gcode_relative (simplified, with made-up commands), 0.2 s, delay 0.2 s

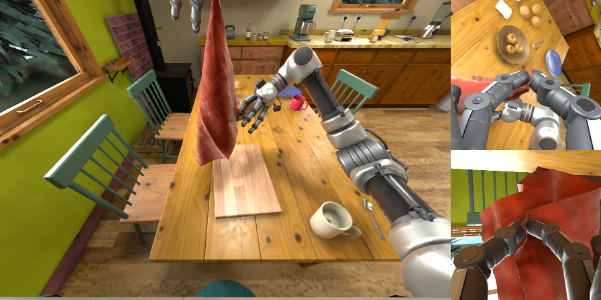R 633 -60 1001, -19 74 -64, -97 -25 1, 0, tips 0 -8 146, 23 77 145, 0 7 148, -23 77 145. L 577 30 1335, 85 0 -53, 41 -64 65, 0, tips 0 10 145, 23 -87 141, 0 -4 148, -23 -77 145. Base. Head 0 45. Camera 131 0 1314, 71 0 -71, 0 -100 0

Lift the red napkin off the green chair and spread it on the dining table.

T1 G91 G1 X0.0 Y0.0 Z0.0 A0.0 B0.0 C0.0 S0.2
